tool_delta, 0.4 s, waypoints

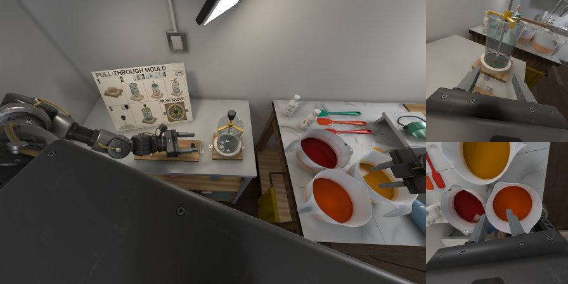R 516 463 153, 4 99 14, 5 14 -99, 41. L -86 590 352, 92 31 24, 25 0 -97, 70. Base. Head 21 59. Camera 705, 0 86 51, 100 0 0

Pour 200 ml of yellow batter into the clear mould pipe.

R544526513501504535497 L500500501500500500500 B500500500 E500499
